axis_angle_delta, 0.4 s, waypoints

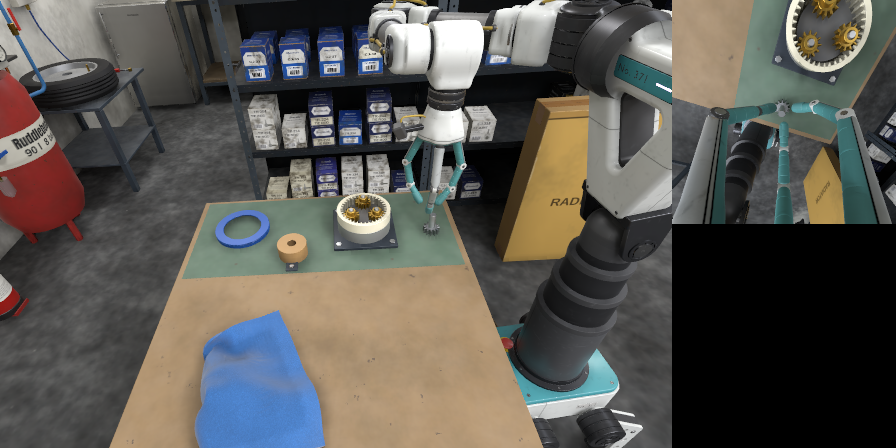R 346 -102 898, 4 1 -100, -30 -96 -2, 27, tips 0 -20 200, 17 10 199, -18 10 200. Base. Camera 578 491 1374, -5 -76 -65, -99 12 -6

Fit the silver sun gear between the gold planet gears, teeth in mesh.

position: -1.1 0.1 -0.2; rotation: 0.24 0.18 -0.95 0.7; gripper: 2.8; thumb: 0.0 0.0 0.0; index: 0.0 0.0 0.0; middle: 0.0 0.0 0.0
base: 0.0 0.0 0.0
